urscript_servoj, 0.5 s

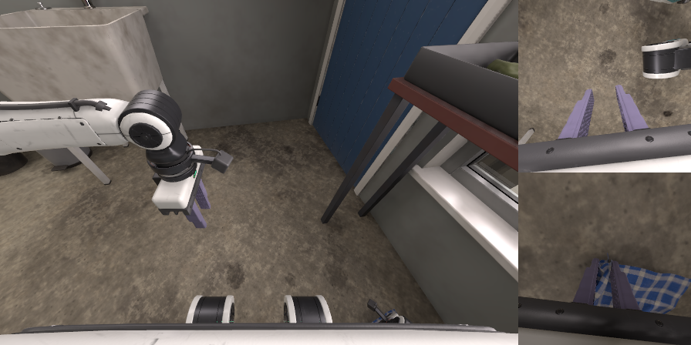R joints -5 19 4 25 44 -28 -69, 129 -448 14, 0 -1 -100, 43 -90 1, 21. L joints 95 42 -92 125 94 -88 -7, 350 138 592, 0 -1 -100, -100 0 0, 40. Torso joints 11. Base. Head 0 49. Camera 148 0 977, 66 0 -75, 0 -100 0
servoj([-0.0911, 0.3377, 0.0763, 0.4388, 0.7718, -0.4896, -1.2024]) # right
rq_move(213) # right
servoj([1.6627, 0.7337, -1.6144, 2.1807, 1.6378, -1.5420, -0.1305]) # left
rq_move(176) # left
set_torso([0.011])
set_base([0.000, 0.000, 0.0000])
set_head([-0.0017, 0.8512])

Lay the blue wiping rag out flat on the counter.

servoj([-0.0845, 0.3338, 0.0803, 0.4197, 0.7887, -0.4880, -1.2203]) # right
rq_move(226) # right
servoj([1.6638, 0.7316, -1.6139, 2.1794, 1.6395, -1.5435, -0.1298]) # left
set_base([0.000, 0.000, 0.0004])
